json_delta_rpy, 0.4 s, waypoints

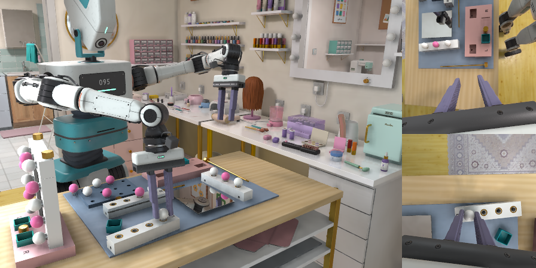R 669 -207 60, 16 -7 -99, -42 -91 0, 27. L 502 306 205, 9 -23 -97, -99 11 -11, 47. Base. Camera 1273 -780 503, -61 74 -27, 77 64 1

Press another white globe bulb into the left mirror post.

{"right": {"position": {"x": 0.2, "y": 0.1, "z": -8.1}, "rotation": {"roll": 0.1, "pitch": 0.0, "yaw": 0.0}, "grip": 0.00}, "left": {"position": {"x": -0.1, "y": -0.4, "z": 0.0}}, "base": {"forward": -0.1, "left": 0.0, "turn_left": 0.0}}
